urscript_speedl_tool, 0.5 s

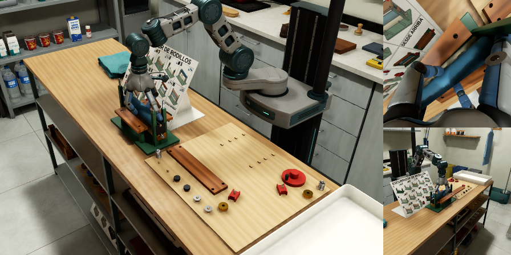R -194 764 1255, -1 100 0, -79 -1 -61, 38, tips 0 -24 155, 124 0 139, 0 33 159, -123 0 139. Base. Camera 875, 0 56 83, 100 0 0

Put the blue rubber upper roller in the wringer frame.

speedl(in_tool([0.000, 0.000, 0.000, 0.00, 0.00, 0.00]), a=5)
rq_move(162)
set_thumb([0.000, -0.046, 0.013])
set_index([0.000, 0.000, 0.000])
set_middle([0.000, 0.039, 0.007])
set_ring([-0.007, 0.000, -0.006])
set_base([0.000, 0.000, 0.000])
